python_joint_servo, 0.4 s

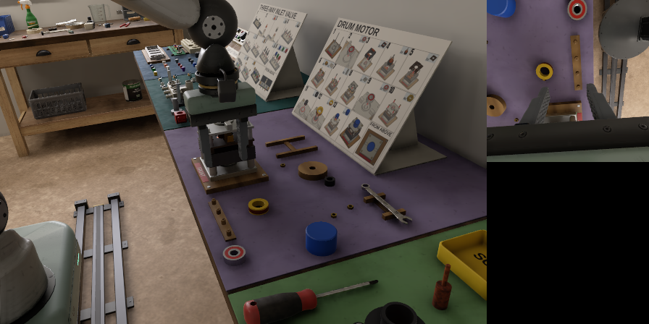R joints -69 15 -70 117 17 59 -99, 439 51 130, 0 1 -100, -100 0 0, 53. Torso joints 457. Camera 300 -566 442, 24 86 -46, 95 -30 -7
arm.servo_j([-1.199, 0.264, -1.219, 2.039, 0.299, 1.026, -1.735])
arm.gripper.move(0.053)
torso.move(0.457)

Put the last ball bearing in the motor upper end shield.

arm.servo_j([-0.986, 0.238, -1.232, 2.149, 0.284, 0.930, -1.978])
